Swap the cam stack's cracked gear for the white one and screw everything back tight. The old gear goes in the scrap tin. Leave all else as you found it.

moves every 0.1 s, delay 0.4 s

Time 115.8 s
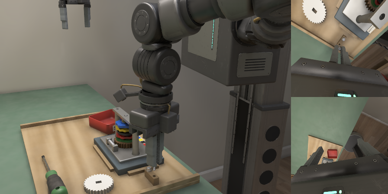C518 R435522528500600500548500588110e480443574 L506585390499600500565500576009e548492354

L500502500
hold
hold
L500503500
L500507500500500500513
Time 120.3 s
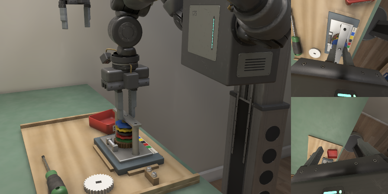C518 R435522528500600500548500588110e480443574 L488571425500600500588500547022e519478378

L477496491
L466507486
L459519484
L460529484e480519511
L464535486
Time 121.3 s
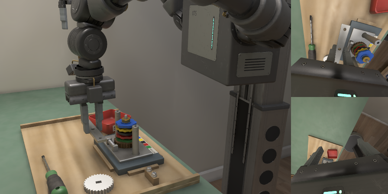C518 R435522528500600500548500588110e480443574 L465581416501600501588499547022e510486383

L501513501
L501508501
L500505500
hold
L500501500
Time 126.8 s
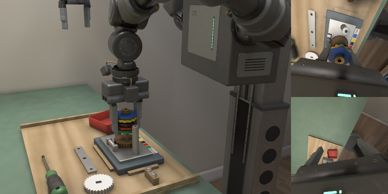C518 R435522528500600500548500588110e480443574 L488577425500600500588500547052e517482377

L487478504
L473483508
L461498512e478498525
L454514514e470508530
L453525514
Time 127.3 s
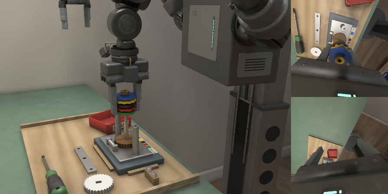C518 R435522528500600500548500588110e480443574 L486565425500600501588500547052e520475378

L455530513
L458533512
L461536512
L465537511
L470537509
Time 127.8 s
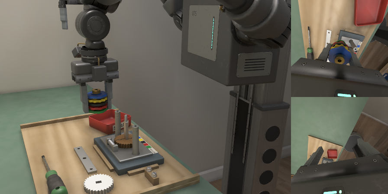C518 R434522528500600500548500588110e480443574 L464571432501600501588499547052e506480392

L479533506
L489527503
L496519501
L500513500
L500508500e499502502
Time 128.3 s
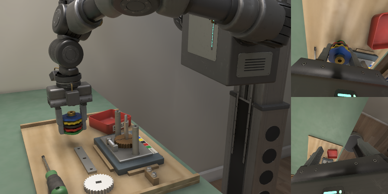C518 R434522528500600500548500588110e480443574 L447589437501600500588499547052e495494405

L500505500
hold
hold
hold
L501500500500500500514
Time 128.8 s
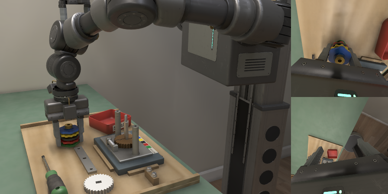C518 R435522528500600500548500588110e480443574 L446596437500600500588500547052e493498407

L500500500
L500500500
hold
L501498500
L500490500
L500481500
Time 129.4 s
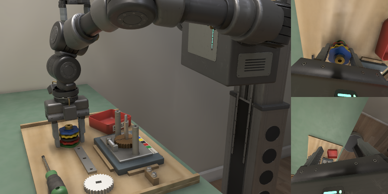C518 R435522528500600500548500588110e480443574 L446596437500600500588500547066e493498407

L500475500
L501474500
L500474500
L501473500500502500500
L507466498500513500500
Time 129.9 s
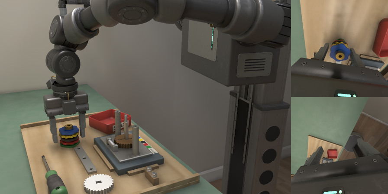C518 R435522528500600500548500588110e480443574 L446590437500600500588500547066e494494407

L517461495500524500510
L531462491500530500500e524462480
L543470488500531500500e528466474
L550480485500532500500e531473469
L552489484500532499500
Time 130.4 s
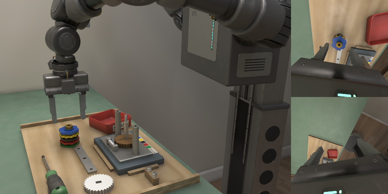C518 R434523528500600500548500588110e480443574 L449573436500600500595500531066e499483404

L554498483500531499500
L553504484500531499500
L544511487500531500500
L532517491500529500500
L517524495500519499500e500511493
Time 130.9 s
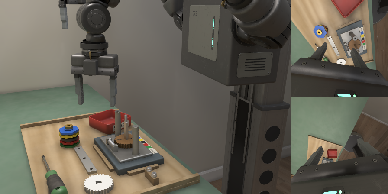C518 R435522528500600500548500588110e480443574 L474564429500600500597501476076e514470388

L505527499
L500529500
L500529501
L500529500
L500528499
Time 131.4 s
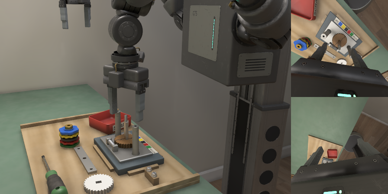C518 R435522528500600500548500588110e480443574 L488573425500600500580500440076e519474381

L500520500
L500511500500500500460
L500504501500500500460
L501502500500500501460
L500500500500500501490
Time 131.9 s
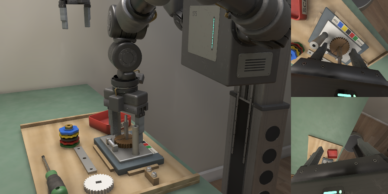C518 R435522528500600500548500588110e481443574 L488587425500600500580500441076e513484380

L500500500500500500490
L500500500500500500490
L500500500500500500500
hold
hold
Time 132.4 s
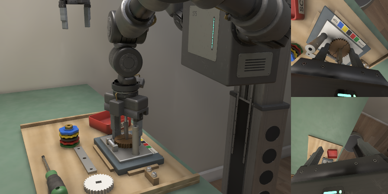C518 R435522528500600500548500588110e481443574 L488588425500600500580500440063e513485380

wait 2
L500491500
L500481500
L501473501e509478502
L501471501e510477502
L500471500e511478501
L500471500
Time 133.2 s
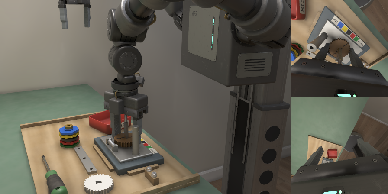C518 R435522528500600500548500588110e481443574 L487585425500600500580500440063e514483380

L500471500
L500472503500499500500
L494478518500494500500
L487484536500488500500
L482493549500485499500e471492541
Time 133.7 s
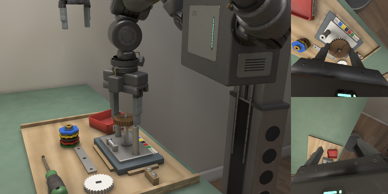C518 R435522528500600500548500588110e480443574 L488570425500600500580500440063e520472380

L480500554500484499500e468497546
L480507555500484500500
L481512553500484501500
L482520550501484501500
L484526545501484500500
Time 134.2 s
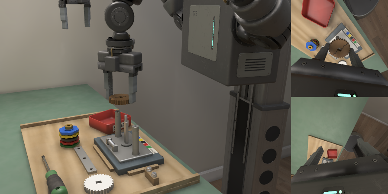C518 R435522528500600500548500588110e480443574 L481564443500600500591500457063e511467396

L487531535500484500500
L491532523500485501500e483524524
L496526511500485501500
L499517503500485501500
L500509500500490500500
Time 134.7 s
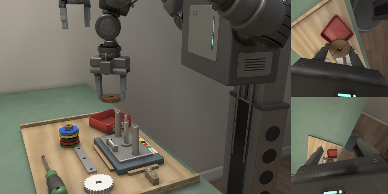C518 R435522528500600500548500588110e480443574 L472574467501600500599499485063e496477417

hold
hold
hold
hold
hold
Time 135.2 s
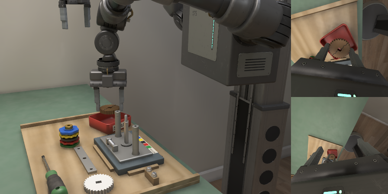C518 R435522528500600500548500588110e480443574 L471583470500600500600500505063e493484420

hold
hold
L501506501
L501512502
L500517502
L500517501
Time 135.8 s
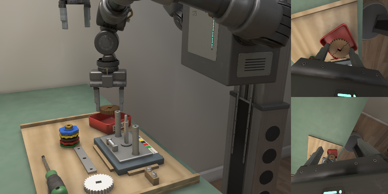C518 R435522528500600500548500588110e480443574 L471583470500600500600500504063e493484420

L500518500
L500517500
L500514501
L500509500
L501504500
